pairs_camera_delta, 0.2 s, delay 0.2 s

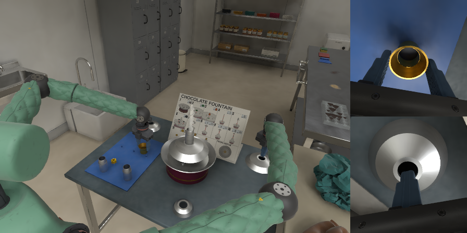R 475 202 1234, -3 84 54, 61 44 -66, 0. L -177 166 1284, -3 85 53, 82 32 -46, 56. Base. Camera 885, 3 -84 -54

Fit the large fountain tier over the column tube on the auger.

R: position x=+0 y=+0 z=+0 | L: position x=-1 y=+0 z=-1 grip=+16 | base forward=+0 left=+0 turn_left=+0.0
